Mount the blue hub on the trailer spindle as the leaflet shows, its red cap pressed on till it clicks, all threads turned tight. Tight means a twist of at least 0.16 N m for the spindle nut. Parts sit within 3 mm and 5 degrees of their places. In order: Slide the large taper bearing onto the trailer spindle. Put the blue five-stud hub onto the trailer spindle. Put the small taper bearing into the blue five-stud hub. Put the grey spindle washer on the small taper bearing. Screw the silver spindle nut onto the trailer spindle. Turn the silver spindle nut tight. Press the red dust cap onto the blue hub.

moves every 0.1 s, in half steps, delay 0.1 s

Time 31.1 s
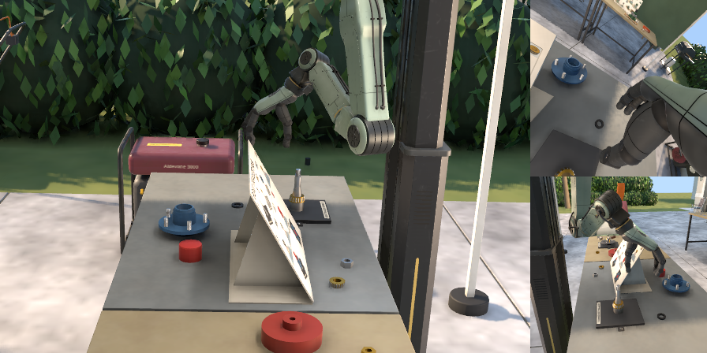C518 R504647775502600498401502512090t519502649i527612651m505611650r484612646e571623709

R432490482488514497500t500489499i500510499m500511500r500510500
R435498472484520495500t500491499i500508499m500510500r500509500
R441506463481522492500t500494499m500506500
R444514455479524490500
R439516447477522492500
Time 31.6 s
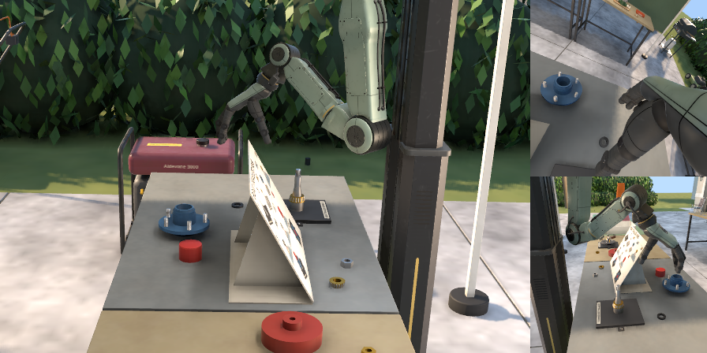C518 R487646767508598484405513527115t519487648i527624650m505626650r484626646e570626724

R429512442479520494500
R419502445486516495500
R413494447492508497500
R414496453
R420504459
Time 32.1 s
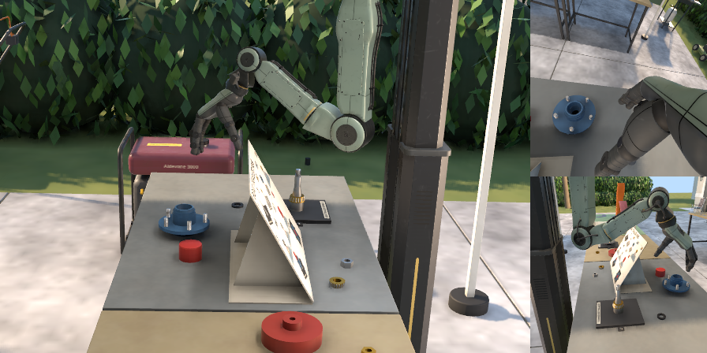C518 R466647752511594469410523538115t519487647i527623650m505626650r484626646e557627734

R445516471
R473524486
R492520497
R500508500500502502500
hold
